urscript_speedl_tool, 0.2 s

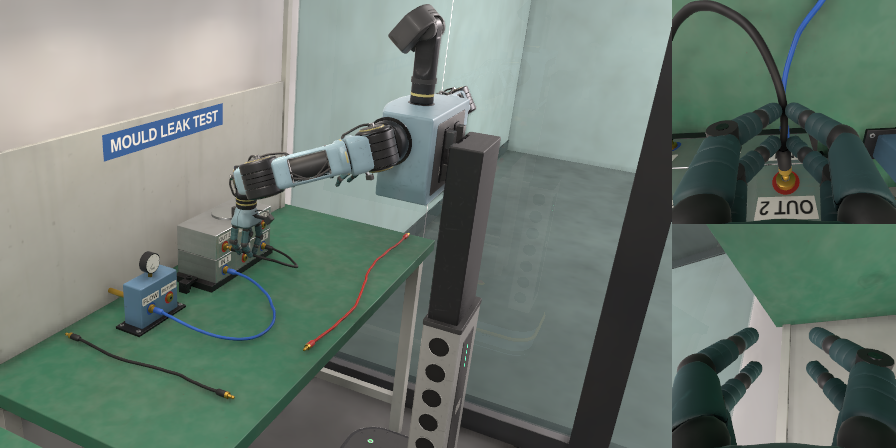R 67 741 2260, -44 77 46, -67 6 -74, 44, tips 19 -30 131, 19 30 131, -19 30 131, -19 -30 131. L -206 811 1750, 2 100 -1, -51 0 -86, 2, tips 19 9 132, 19 -10 132, -19 -11 133, -19 10 133. Base. Camera 948, 2 38 93, 100 -7 0

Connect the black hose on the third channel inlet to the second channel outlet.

speedl(in_tool([0.000, 0.000, 0.000, 0.00, 0.00, 0.00]), a=5) # right
rq_move(153) # right
set_thumb([0.000, 0.000, 0.000]) # right
set_index([0.000, 0.000, 0.000]) # right
set_middle([0.000, 0.000, 0.000]) # right
set_ring([0.000, 0.000, 0.000]) # right
speedl(in_tool([-0.039, 0.000, -0.002, 0.00, 0.00, 0.00]), a=5) # left
rq_move(255) # left
set_thumb([0.000, 0.000, 0.000]) # left
set_index([0.000, 0.000, 0.000]) # left
set_middle([0.000, 0.000, 0.000]) # left
set_ring([0.000, 0.000, 0.000]) # left
set_base([0.000, 0.000, 0.00])
